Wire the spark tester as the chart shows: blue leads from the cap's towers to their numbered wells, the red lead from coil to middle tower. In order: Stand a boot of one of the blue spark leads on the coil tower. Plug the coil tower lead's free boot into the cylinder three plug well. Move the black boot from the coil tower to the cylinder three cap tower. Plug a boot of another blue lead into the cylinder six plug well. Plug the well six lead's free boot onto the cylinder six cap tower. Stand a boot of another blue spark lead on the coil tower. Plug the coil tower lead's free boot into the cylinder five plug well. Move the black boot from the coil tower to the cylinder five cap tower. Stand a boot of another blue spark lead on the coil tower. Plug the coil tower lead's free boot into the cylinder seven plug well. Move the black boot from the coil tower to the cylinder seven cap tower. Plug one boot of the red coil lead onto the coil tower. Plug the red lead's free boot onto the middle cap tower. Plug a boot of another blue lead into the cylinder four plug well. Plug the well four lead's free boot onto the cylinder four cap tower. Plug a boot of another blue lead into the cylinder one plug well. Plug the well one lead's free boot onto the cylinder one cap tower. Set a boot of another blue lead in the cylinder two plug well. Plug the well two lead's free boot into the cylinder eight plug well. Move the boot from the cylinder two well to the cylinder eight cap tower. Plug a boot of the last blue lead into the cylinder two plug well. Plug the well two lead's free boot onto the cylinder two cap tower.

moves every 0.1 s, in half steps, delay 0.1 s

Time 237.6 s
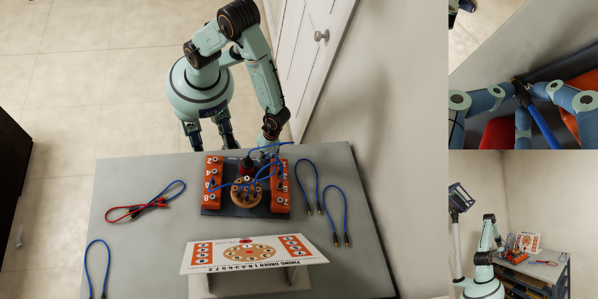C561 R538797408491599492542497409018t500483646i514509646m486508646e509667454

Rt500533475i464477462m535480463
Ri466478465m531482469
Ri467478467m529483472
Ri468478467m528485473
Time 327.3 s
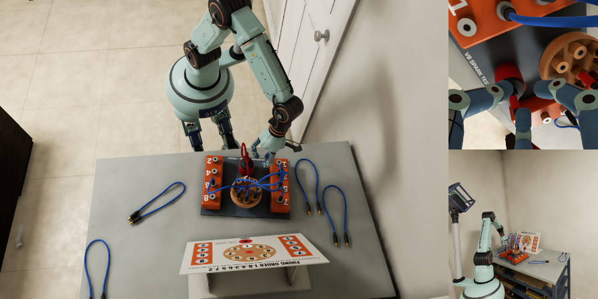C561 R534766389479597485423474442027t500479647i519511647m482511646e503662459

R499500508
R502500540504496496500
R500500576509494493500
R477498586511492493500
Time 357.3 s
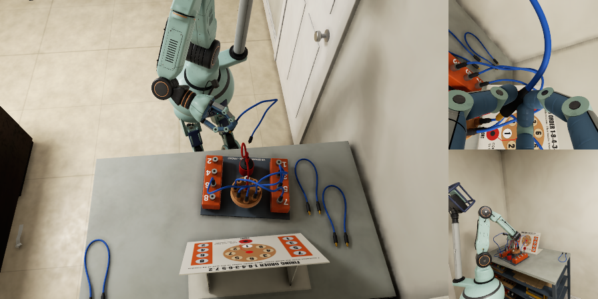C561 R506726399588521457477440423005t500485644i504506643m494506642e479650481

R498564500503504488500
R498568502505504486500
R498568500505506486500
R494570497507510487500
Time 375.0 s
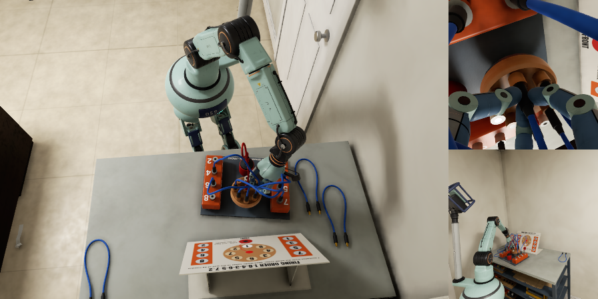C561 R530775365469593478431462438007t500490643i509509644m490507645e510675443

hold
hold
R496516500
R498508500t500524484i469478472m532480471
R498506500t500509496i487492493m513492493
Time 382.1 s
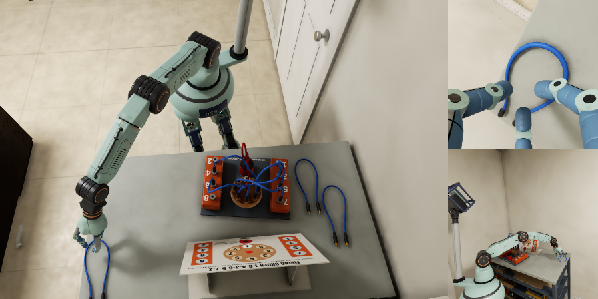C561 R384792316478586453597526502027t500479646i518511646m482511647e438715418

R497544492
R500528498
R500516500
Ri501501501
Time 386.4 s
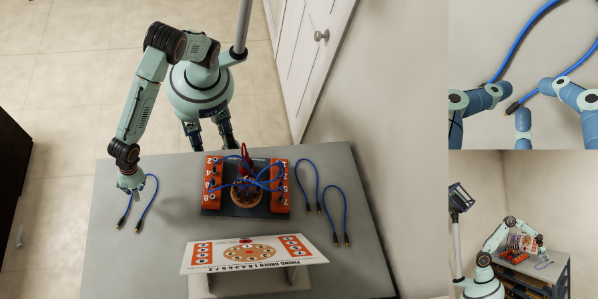C561 R415784361493599485599505486029t500479646i521512648m482511647e455675437

R456460417517530488500
R465468432513524491500
R473476447509518495500
R478478454509516495500
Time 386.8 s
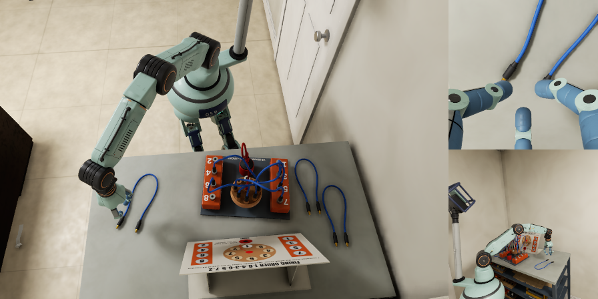C561 R406776346499600498594501467027t500479646i519511647m482511647e446695424

R485486468506510497500
hold
hold
hold
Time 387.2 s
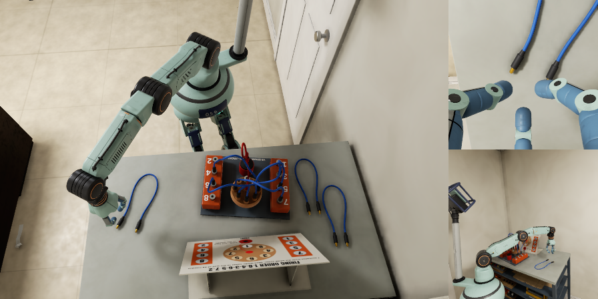C561 R403774341500600502592500461027t500479646i519511647m482511647e440712418

R500538502
R496576504
R495588506
R497586506
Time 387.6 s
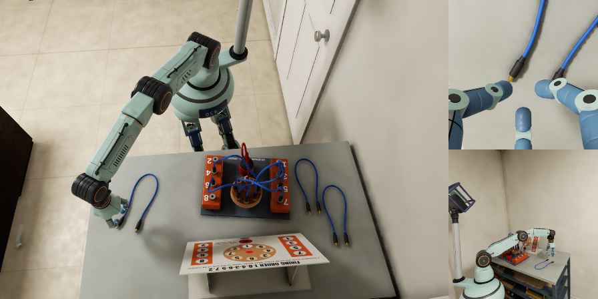C561 R403785341501600502592500461027t500479646i519511647m482511647e441712418

R499576506
R500564502
R500548500
R500532500
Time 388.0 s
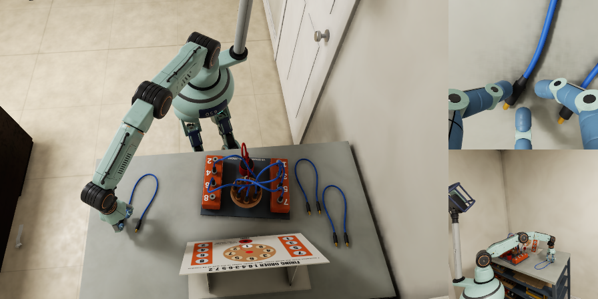C561 R403800342501600502592500461027t500479646i519511647m482511647e440716417

R500520500
R500516502
hold
R498516502m499501501
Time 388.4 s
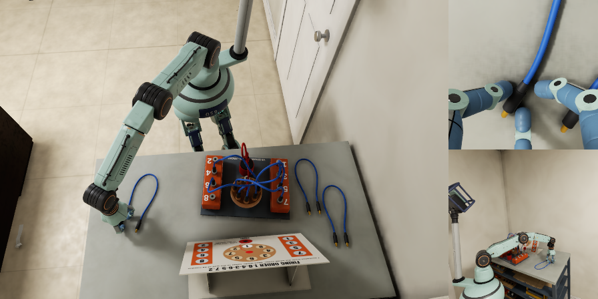C561 R403803342500600501592500461027t500479646i519511646m482510646e440718416

hold
Rt500499501
Rt500504501i496498501m503498501
hold
Rt500505500i496497500m504498500
Rt500506500i495496500m504497500
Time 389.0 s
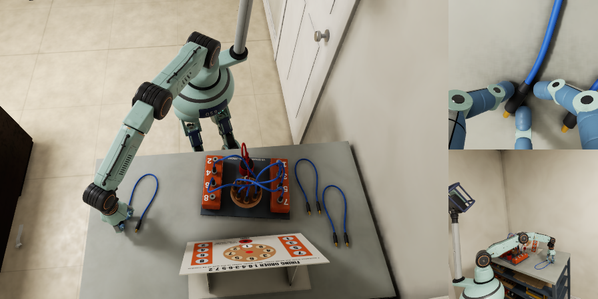C561 R403802342500600501592500461023t500481647i517511647m484510647e440718416

R502518500t500506500i496496500m504497500
Rt500501500i496497500m500499500
Rt500503499i498499499m501498499
Rt500517491i481489488m519488488
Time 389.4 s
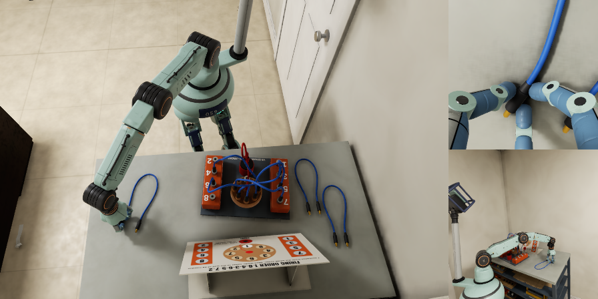C561 R402802342499600501592501461018t500482648i513508647m485509647e440718416

Rt500531481i466481471m534480472
Rt500539471i461476456m539476458
Ri464476458m533478463
Ri465476460
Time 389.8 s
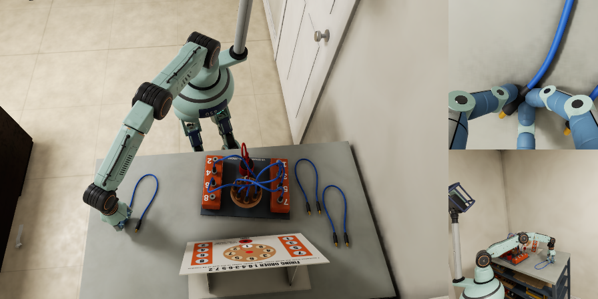C561 R402803342499600501592501461006t500485645i507507644m496507642e440718416

Rt500536473m531477464
R504514498
hold
R504512498
R506500501
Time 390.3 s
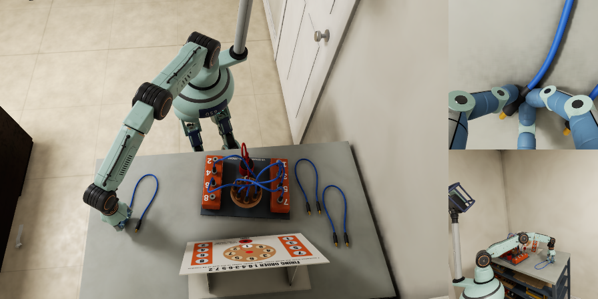C561 R402803342499600501592501461006t500486645i507508644m496507642e440718416

R508482501500498498500
R508456505498494500500
R509434509496492502500t500532478i469478467m527479471
R513414511496488504500t500527484i474481476m522482479
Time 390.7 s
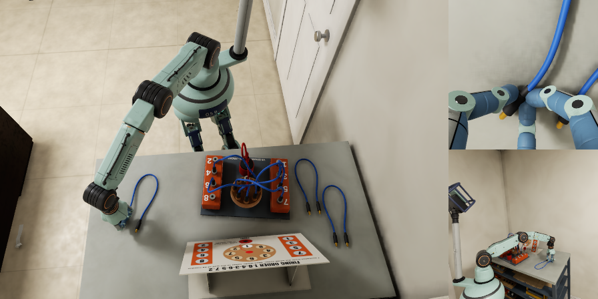C561 R404799343500600501593501463006t500486645i507508644m496507642e441713417

R517402514495484508500
R520392518493478511500
R526386523493470513500
R530382525492462519500
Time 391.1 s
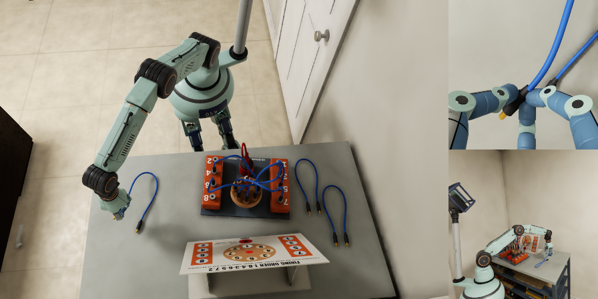C561 R407778346494600496597504475006t500485646i507508644m496507642e447694424

R530382525492458523500
R532382525491456525500
R531382527493454527500
R533382527495454530500
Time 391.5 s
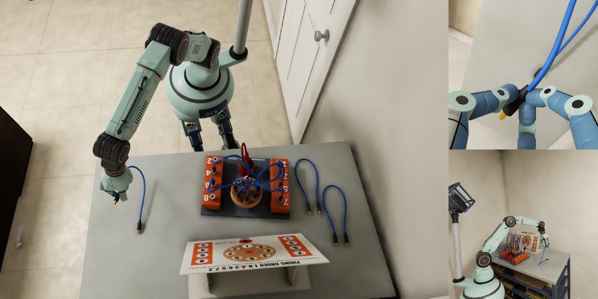C561 R413752351481597484598520504006t500485646i507508644m496507642e459673438

R531384527497456530500
R530386525499458532500
R528398523501462530500
R524416518502470524500t500529482i472480473m524481477
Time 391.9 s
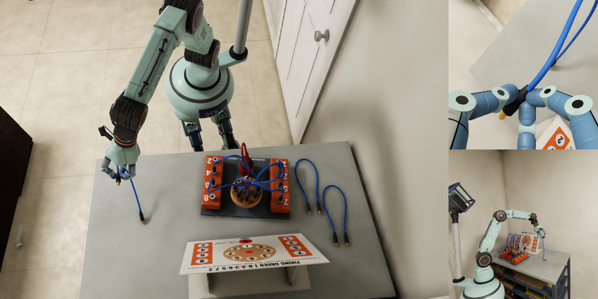C561 R420727357466590472584542535006t500485646i507508644m496507642e469660455

R517438514500478518500t500532478i469478468m527479472
R507466507501488512500t500535474i466476462m530478466
R504490502t500536472i465476459m531477463
Rt500536473
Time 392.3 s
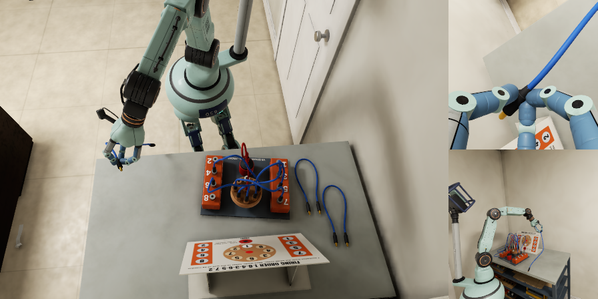C561 R423712360459584466569553548006t500486645i506508644m496508642e474655464

hold
hold
hold
hold
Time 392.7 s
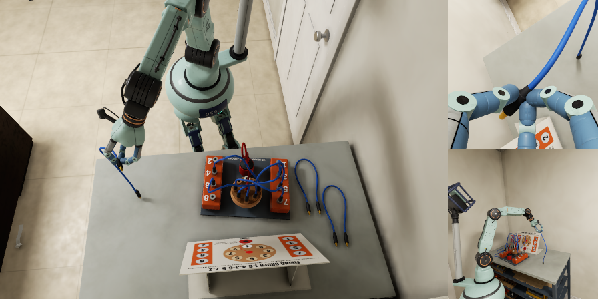C561 R423712360458584466569553548006t500486645i506508644m496508642e474655464

hold
hold
hold
hold
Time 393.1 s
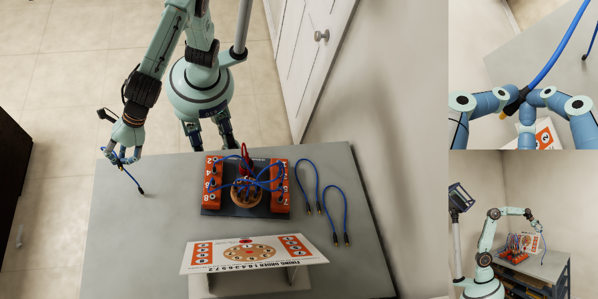C561 R423712360459584466569553548006t500486645i506508644m496508642e474655464

hold
hold
hold
hold
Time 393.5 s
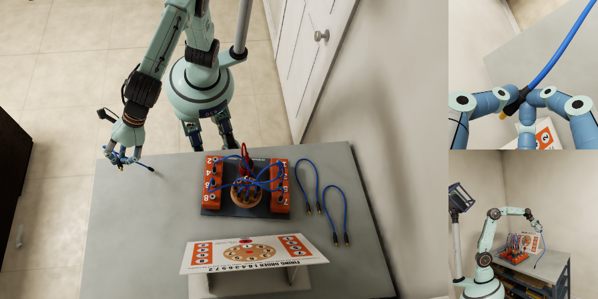C561 R423712360459584466569553548006t500486645i506508644m496508642e474655464

hold
hold
hold
hold
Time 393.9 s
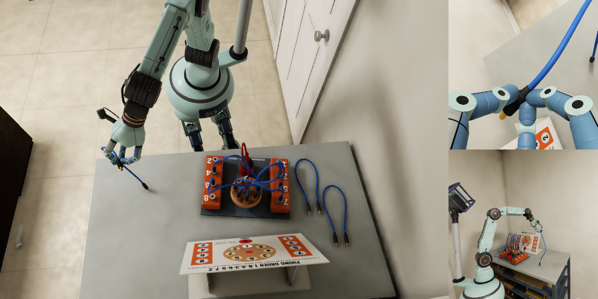C561 R423712360459584466569553548006t500486645i506508644m496508642e474655464

hold
hold
hold
hold
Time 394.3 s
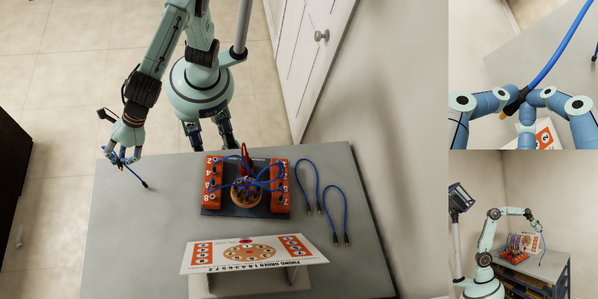C561 R423712360459584466569553548006t500486645i506508644m496508642e474655464

hold
R508488519505490511500
R516476540510480523500
R523474551517478530500
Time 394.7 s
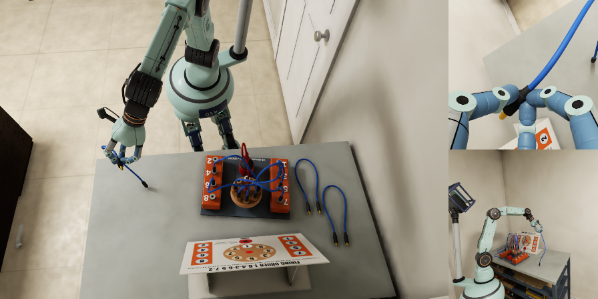C561 R424712361457584466566555551006t500486645i506508644m496508642e475655466

R527480553527478533500t500532478i469477467m527479471
R530484557534476538500t500528482i472480473m524481476
R535484568538474540500t500531479i469478468m527479472
R542484583542470542500t500534475i466476462m530477466
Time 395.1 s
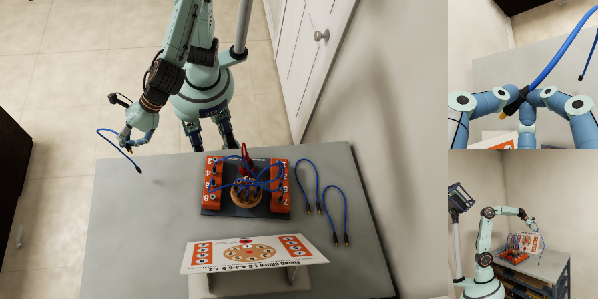C561 R429707373442577472541557571006t500486645i506508644m496508642e480651476

R547486591544468543500t500536473i465475459m531477463
R553490596544470541500
R559496596541472536500
R567502591533474529500
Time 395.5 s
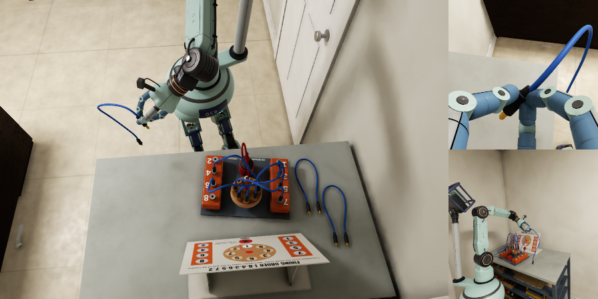C561 R439703393425563478505538592006t500486645i506508644m496508642e482649491

R576506586528474525500
R583510575518476518500
R588510565513478513500
R595512554507480511500
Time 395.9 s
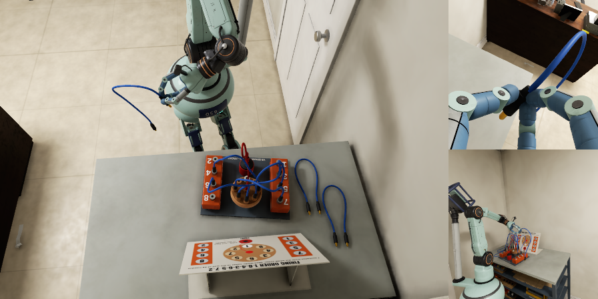C561 R455704411419551473480519596006t500486645i506508644m496508642e475649505

R602514542503482508500
R607514531497482508500
R613514519493484505500
R614516505490486503500
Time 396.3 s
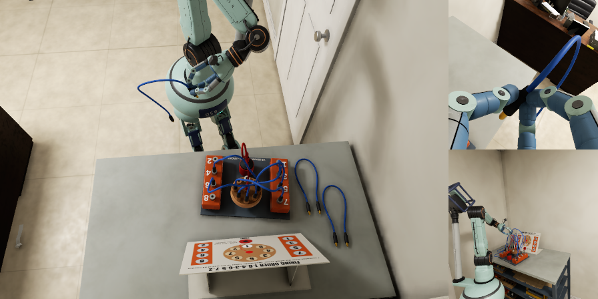C561 R476706420420545461464515592006t500486645i506508644m496508642e468649502

R613518491486488501500
R608518483484490500500
R603518478484492500500
R595520471484492500500
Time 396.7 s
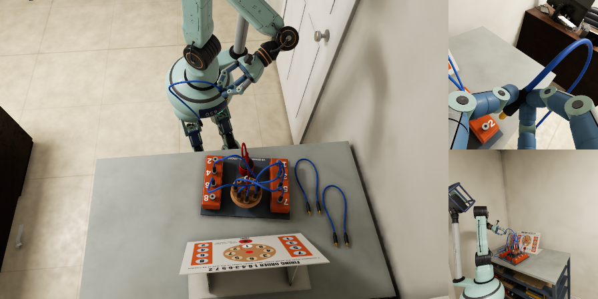C561 R500709419423538448454523586006t500486645i506508644m496508642e479649489

R590520467484494500500
R580518464488494501500
R572516461490496501500
R564516458494496503500
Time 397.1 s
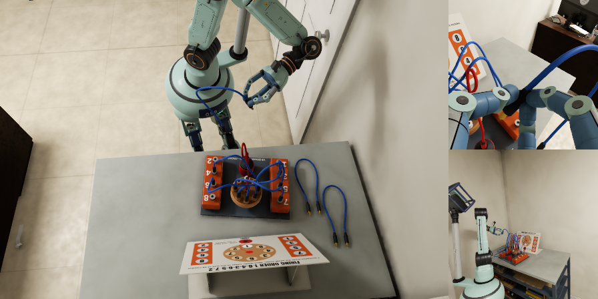C561 R520712412426531441450532580006t500486645i506508644m496508642e496653481

R559516456497496506500
R542512466
R522506482500498502500
R507502493
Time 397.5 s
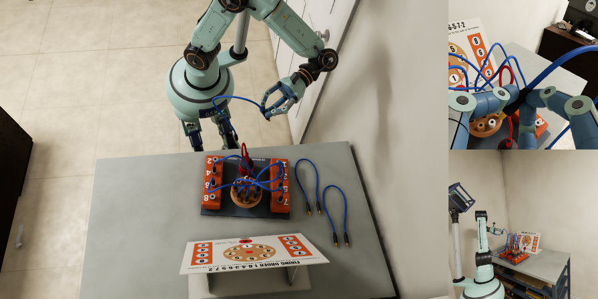C561 R532715403426528439448533579006t500486645i506508644m496508642e509658474

hold
R500500500t500532478i469478467m527479471
Rt500527483i474480475m522482478
Ri474480476m522482479
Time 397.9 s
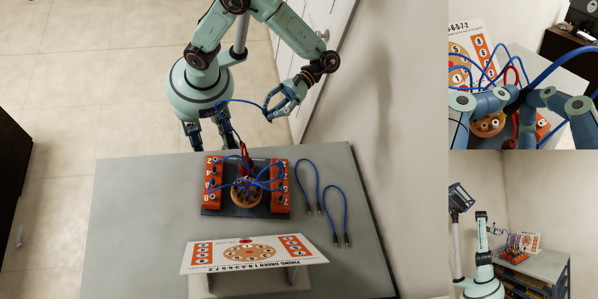C561 R533715402426527438447533578006t500486645i506508644m496508642e510659474

hold
hold
hold
hold
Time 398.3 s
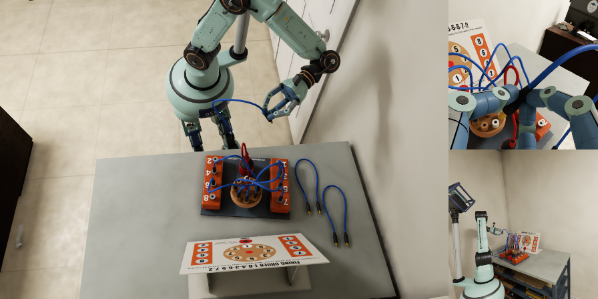C561 R533715402426527438447533578006t500486645i506508644m496508642e510659474

hold
hold
hold
hold
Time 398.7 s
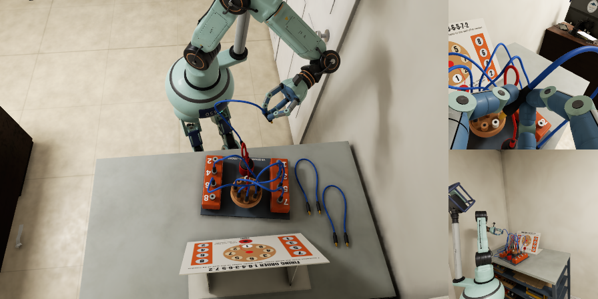C561 R533715402426527438447533578006t500486645i506508644m496508642e510659474

hold
hold
hold
hold
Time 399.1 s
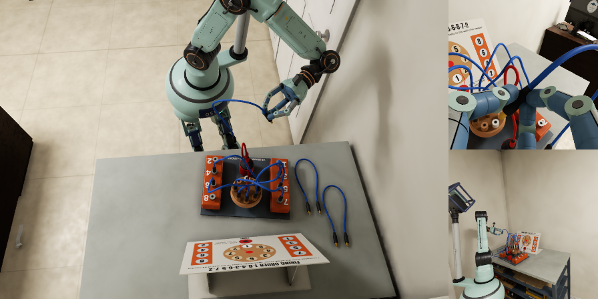C561 R533715402426527438447533578006t500486645i506508644m496508642e510659474

hold
hold
hold
hold
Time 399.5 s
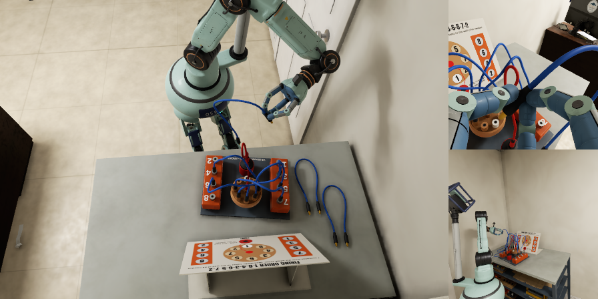C561 R533715402426527438447533578006t500486645i506508644m496508642e510659474

hold
hold
hold
hold
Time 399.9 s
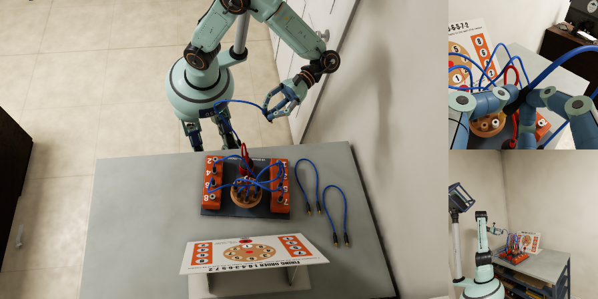C561 R533715402426527438447533578006t500486645i506508644m496508642e510659474

hold
hold
hold
hold
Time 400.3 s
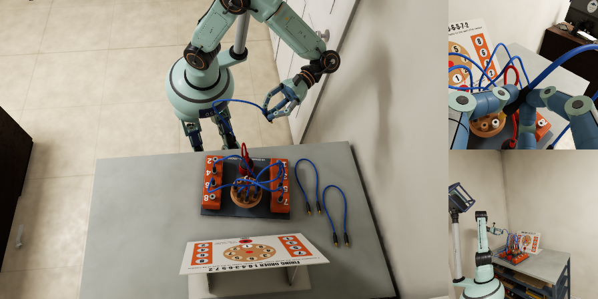C561 R533715402426527438447533578006t500486645i506508644m496508642e510659474

hold
hold
hold
hold
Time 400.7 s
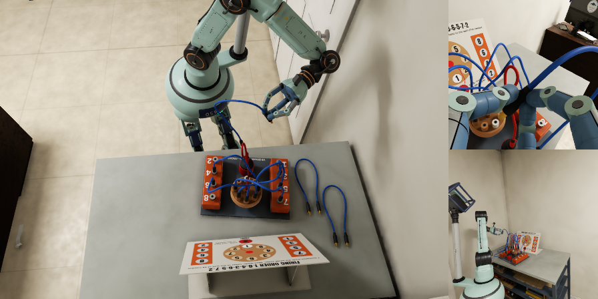C561 R533715402426527438447533578006t500486645i506508644m496508642e510659474

hold
hold
hold
hold
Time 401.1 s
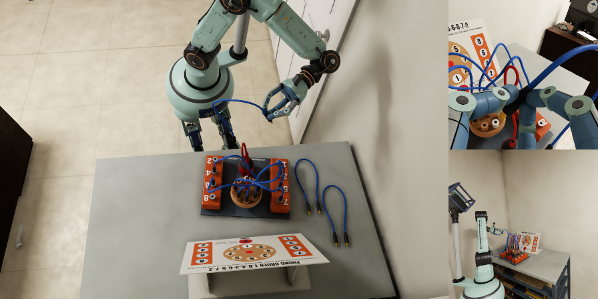C561 R533715402426527438447533578006t500486645i506508644m496508642e510659474

hold
hold
hold
hold
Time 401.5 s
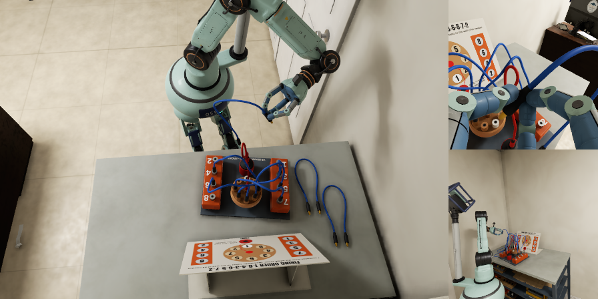C561 R533715402426527438447533578006t500486645i506508644m496508642e510659474

R502514504
R503528506
R505534509
R505538509
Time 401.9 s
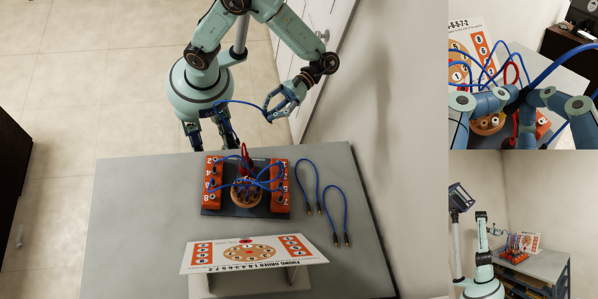C561 R533718403426527438447533578006t500486645i506508644m496508642e511659473

R503546508502498502500
R503554508
R505560509502498502500
R505562507502496502500
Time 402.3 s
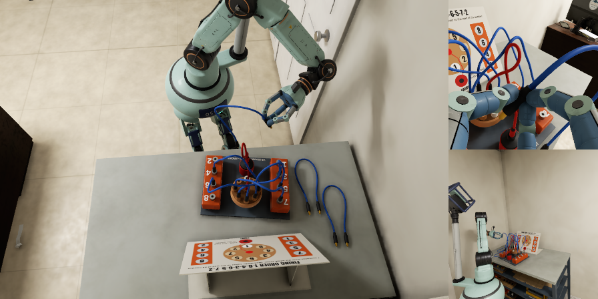C561 R534728405426527438446532578006t500486645i506508644m496508642e516662472

R504564504502496502500
R502566504502496502500t500529482i472479472m524481477
R504566502504492504500
R506568499505488509500t500527483i474480475m522482479
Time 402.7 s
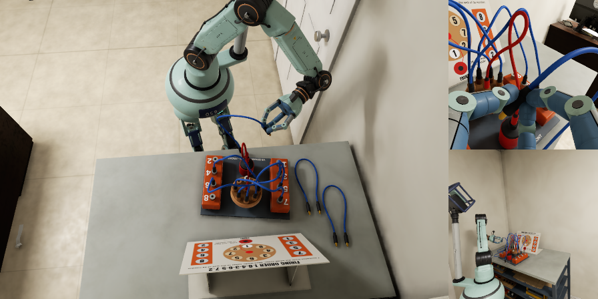C561 R535742406428526436443530576006t500486645i506508644m496508642e522666469

R511568495507484513500t500530480i470478470m526480474
R515568493508480517500i471478470m525481475
R521562492508476523500t500527483i474480475m522482479
R525556490507472527500t500530480i471478470m526480474
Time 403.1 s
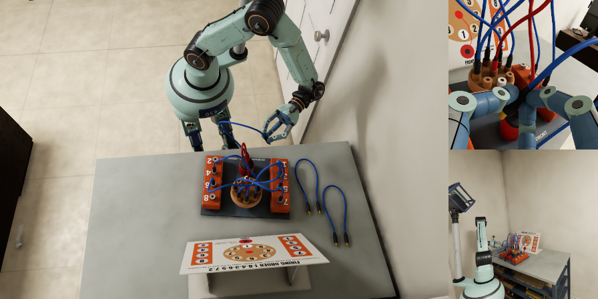C561 R538757405433522429432521570006t500486646i506508644m496508642e531674466

R527548489505472531500t500527483i474480475m522482479
R529542487505474533500
R532536485503478530500
R529528487501482526500
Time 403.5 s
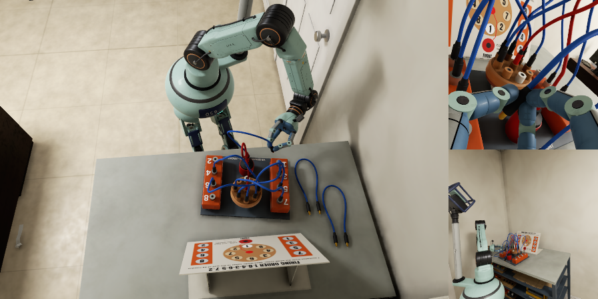C561 R544768402445511417417501556006t500486646i506508644m496508643e540684464

R527522487500486522500
R525514488500490518500
R519510492
R513506493500498502500
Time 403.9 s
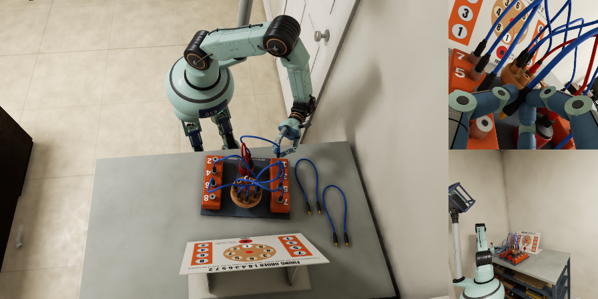C561 R550772399452503412413487547006t500486646i506508644m496508643e546692462

R506504497
hold
hold
hold
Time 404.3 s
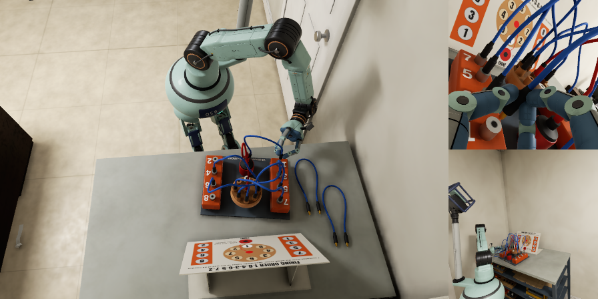C561 R552774398453502412413485546006t500486646i506508644m496508643e547694462

R498510500498500504500
R498520500493500507500
R500518498
R500512498
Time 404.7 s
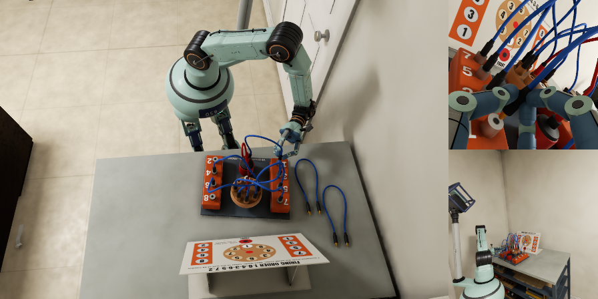C561 R552776398453498412413483547006t500486646i506508644m496508643e549697461

R498508500
R498508500
R498508500
R500508500
